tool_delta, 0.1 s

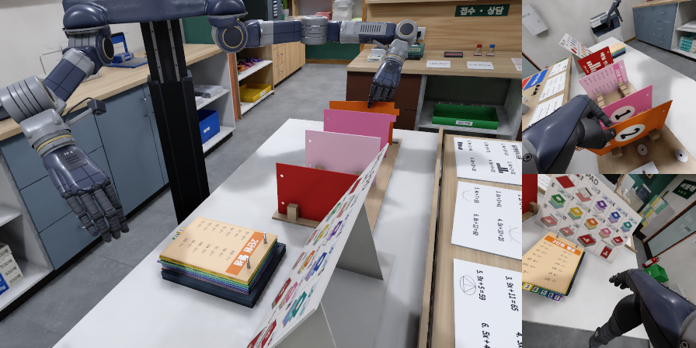R -312 374 547, 0 100 0, 77 0 -64, 96, tips 15 -12 123, 21 106 124, 4 106 125, -13 107 122, -28 104 102. L 333 398 1150, -25 96 11, 42 0 91, 0, tips 15 -42 124, 16 -53 125, 6 -44 68, -10 -40 60, -21 -39 54. Base. Camera 562, -3 48 87, 100 6 0

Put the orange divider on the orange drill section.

R500500500t500500500 L511499461499497503500t503479491i504520490m500500498r500500498l500500498 B500500500
